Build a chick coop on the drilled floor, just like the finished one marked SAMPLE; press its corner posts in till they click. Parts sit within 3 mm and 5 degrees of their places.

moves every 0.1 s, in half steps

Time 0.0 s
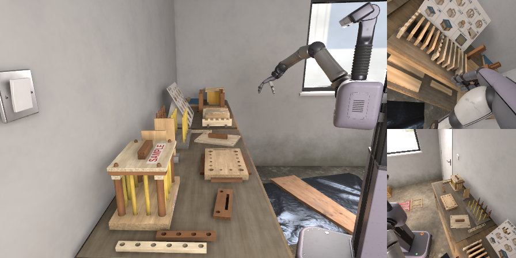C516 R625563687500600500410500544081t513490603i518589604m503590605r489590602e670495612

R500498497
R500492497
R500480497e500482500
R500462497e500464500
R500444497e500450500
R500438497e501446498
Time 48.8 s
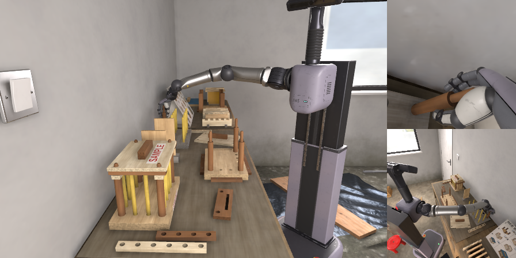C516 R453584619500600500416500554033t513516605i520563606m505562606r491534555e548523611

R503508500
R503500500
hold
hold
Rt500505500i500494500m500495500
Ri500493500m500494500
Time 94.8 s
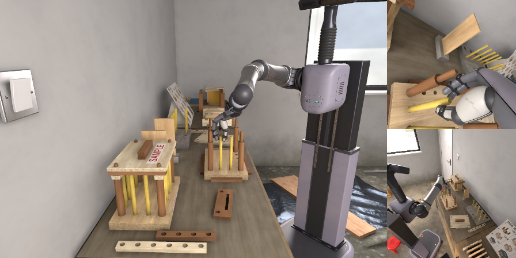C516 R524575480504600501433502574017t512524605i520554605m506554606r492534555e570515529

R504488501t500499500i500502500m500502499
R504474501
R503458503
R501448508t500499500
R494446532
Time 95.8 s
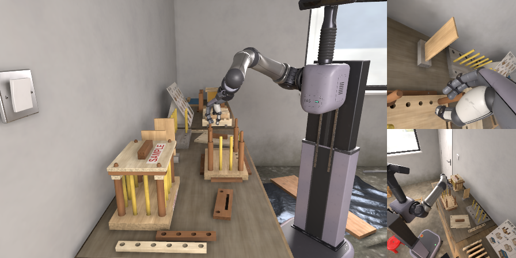C516 R518563499503600501433501574020t512523605i520555605m506556605r492534555e563501549

R467496629
R467496629500500503500
R467496629
R467498629
R467498629
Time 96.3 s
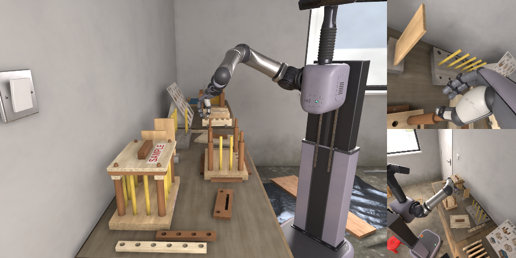C516 R510562527502600501433501574020t512523605i520556605m506556605r492534555e560497574

R465498628
R465496628
R465496628502502501500
R467496629
R467498629500500503500
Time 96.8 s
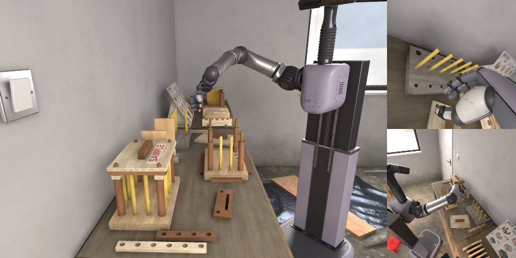C516 R502562555502600501433501574020t512523605i520556605m506556605r492534555e562499596

R465498628
R465498628
R465498628
R465498628
R465498628
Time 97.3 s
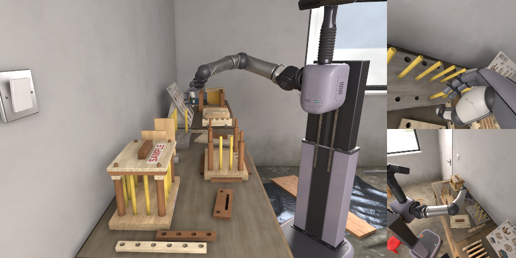C516 R494562583501600500433500574020t512523605i520556605m506556605r492534555e568508614

R466500623500500503500e523562553
R470518606e519566542
R477538586e508564528
R487552552e506544515
R495554525e500524506
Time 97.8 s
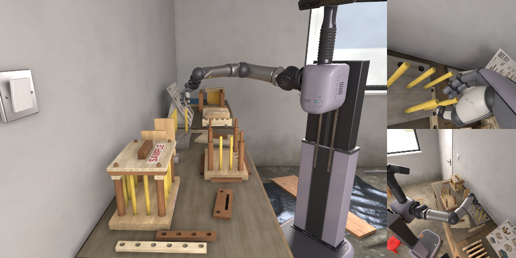C516 R487567605500600500433500574020t512523605i520556605m506556605r492534555e571520622

R500550506e497514500
R500544500
R501528498
hold
hold
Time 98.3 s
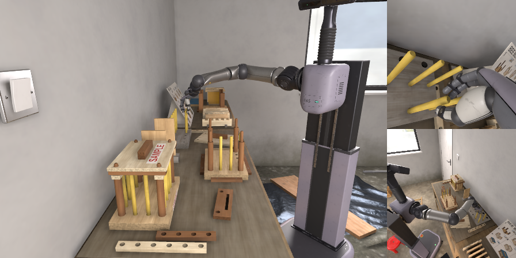C516 R487576606500600500433500574020t512523605i520556605m506556605r492534555e571522622

hold
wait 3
R503498497
R501498496
hold
hold
